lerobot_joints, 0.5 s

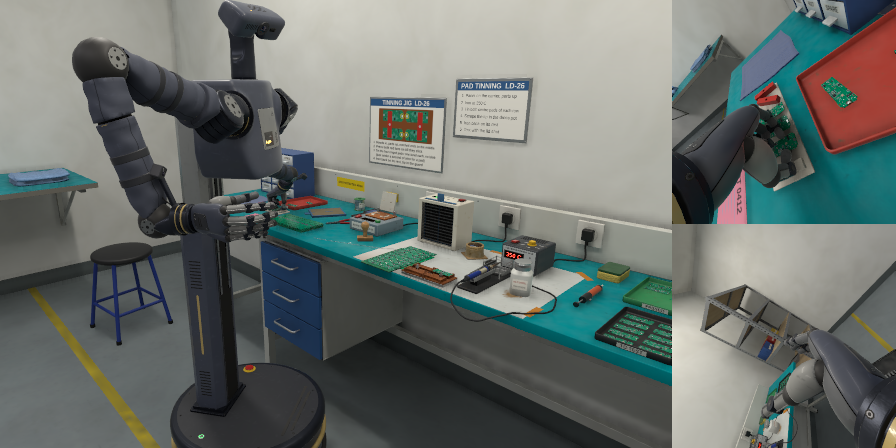R joints 30 118 -111 123 82 83 89, 278 -479 360, 79 59 15, 60 -80 -2, 96, tips 15 -12 123, 21 106 124, 4 106 125, -13 107 122, -28 104 102. L joints -43 32 64 55 14 -64 87, -145 775 5, -3 2 -100, 85 -53 -3, 9, tips 18 -29 106, 18 -64 108, 7 -44 66, -10 -41 60, -22 -40 54. Torso joints 757. Base. Camera 632 -1345 579, -22 94 -28, 97 23 -1
{"right_j1.pos": 30.4, "right_j2.pos": 117.6, "right_j3.pos": -110.5, "right_j4.pos": 123.2, "right_j5.pos": 82.1, "right_j6.pos": 83.0, "right_j7.pos": 88.9, "right_grip.pos": 100, "right_thumb_x.pos": 14.9, "right_thumb_y.pos": -12.0, "right_thumb_z.pos": 123.1, "right_index_x.pos": 21.1, "right_index_y.pos": 105.6, "right_index_z.pos": 124.2, "right_middle_x.pos": 3.9, "right_middle_y.pos": 106.3, "right_middle_z.pos": 125.3, "right_ring_x.pos": -12.5, "right_ring_y.pos": 106.7, "right_ring_z.pos": 121.6, "right_little_x.pos": -28.1, "right_little_y.pos": 104.4, "right_little_z.pos": 102.2, "left_j1.pos": -42.7, "left_j2.pos": 32.4, "left_j3.pos": 63.6, "left_j4.pos": 55.2, "left_j5.pos": 14.1, "left_j6.pos": -63.9, "left_j7.pos": 86.9, "left_grip.pos": 10, "left_thumb_x.pos": 17.6, "left_thumb_y.pos": -29.3, "left_thumb_z.pos": 106.2, "left_index_x.pos": 18.0, "left_index_y.pos": -63.8, "left_index_z.pos": 108.1, "left_middle_x.pos": 6.5, "left_middle_y.pos": -43.8, "left_middle_z.pos": 66.5, "left_ring_x.pos": -10.2, "left_ring_y.pos": -41.0, "left_ring_z.pos": 59.5, "left_little_x.pos": -21.7, "left_little_y.pos": -40.2, "left_little_z.pos": 54.3, "t1.pos": 757.3, "forward.pos": 0.0, "left.pos": 0.0, "turn_left.pos": 0.0}

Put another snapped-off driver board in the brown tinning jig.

{"right_j1.pos": 30.4, "right_j2.pos": 117.7, "right_j3.pos": -110.5, "right_j4.pos": 123.2, "right_j5.pos": 82.1, "right_j6.pos": 82.9, "right_j7.pos": 88.9, "right_grip.pos": 100, "right_thumb_x.pos": 14.9, "right_thumb_y.pos": -12.0, "right_thumb_z.pos": 123.1, "right_index_x.pos": 21.1, "right_index_y.pos": 105.6, "right_index_z.pos": 124.3, "right_middle_x.pos": 3.9, "right_middle_y.pos": 106.3, "right_middle_z.pos": 125.3, "right_ring_x.pos": -12.6, "right_ring_y.pos": 106.7, "right_ring_z.pos": 121.6, "right_little_x.pos": -28.2, "right_little_y.pos": 104.3, "right_little_z.pos": 102.2, "left_j1.pos": -46.0, "left_j2.pos": 29.4, "left_j3.pos": 63.5, "left_j4.pos": 69.3, "left_j5.pos": 11.9, "left_j6.pos": -70.0, "left_j7.pos": 92.0, "left_grip.pos": 0, "left_thumb_x.pos": 18.2, "left_thumb_y.pos": -32.2, "left_thumb_z.pos": 105.0, "left_index_x.pos": 18.5, "left_index_y.pos": -60.2, "left_index_z.pos": 106.3, "left_middle_x.pos": 6.5, "left_middle_y.pos": -43.8, "left_middle_z.pos": 66.4, "left_ring_x.pos": -10.4, "left_ring_y.pos": -41.3, "left_ring_z.pos": 59.4, "left_little_x.pos": -21.3, "left_little_y.pos": -40.2, "left_little_z.pos": 54.1, "t1.pos": 757.0, "forward.pos": 0.0, "left.pos": 0.0, "turn_left.pos": 0.0}
